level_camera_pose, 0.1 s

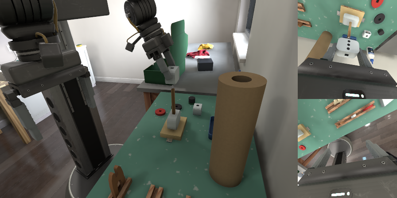R -186 170 276, 0 100 0, -58 0 -82, 110. L 54 186 514, 38 91 -16, 37 0 93, 61. Base. Camera 422, -5 48 88, 99 10 0
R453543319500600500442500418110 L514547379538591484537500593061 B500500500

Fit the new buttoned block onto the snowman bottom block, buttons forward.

L514548379538591484537500593052
